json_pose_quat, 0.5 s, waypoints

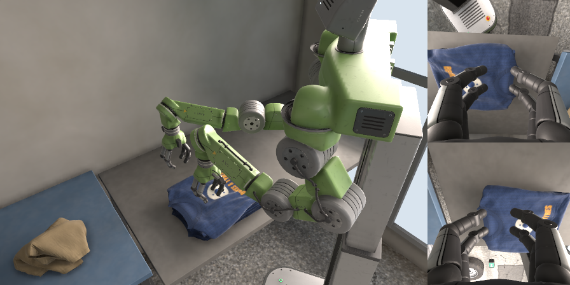R 609 -37 242, 0 0 -100, -53 -85 0, 39, tips 19 -27 147, 18 28 147, -18 28 147, -18 -28 147. L 410 89 241, 0 0 -100, 53 85 1, 39, tips 18 27 147, 18 -27 147, -18 -28 147, -18 28 147. Base. Camera 28 829 1106, 34 -72 -60, -92 -38 -6
{"right": {"position": [0.609, -0.037, 0.242], "rotation": [0.001, -0.961, 0.277, -0.001], "gripper": 0.039, "thumb": [0.019, -0.027, 0.147], "index": [0.018, 0.028, 0.147], "middle": [-0.018, 0.028, 0.147], "ring": [-0.018, -0.028, 0.147]}, "left": {"position": [0.410, 0.089, 0.241], "rotation": [0.002, 0.275, 0.961, 0.003], "gripper": 0.039, "thumb": [0.018, 0.027, 0.147], "index": [0.018, -0.027, 0.147], "middle": [-0.018, -0.028, 0.147], "ring": [-0.018, 0.028, 0.147]}, "base": [0.000, 0.000, 0.000]}

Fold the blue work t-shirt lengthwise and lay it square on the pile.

{"right": {"position": [0.608, -0.039, 0.243], "rotation": [0.002, -0.961, 0.277, -0.002], "thumb": [0.019, -0.028, 0.147], "index": [0.018, 0.027, 0.147]}, "left": {"position": [0.408, 0.087, 0.242], "rotation": [0.002, 0.275, 0.961, 0.004], "thumb": [0.018, 0.028, 0.147], "index": [0.018, -0.028, 0.147], "middle": [-0.018, -0.027, 0.147], "ring": [-0.018, 0.027, 0.147]}, "base": [0.013, 0.021, 0.000]}
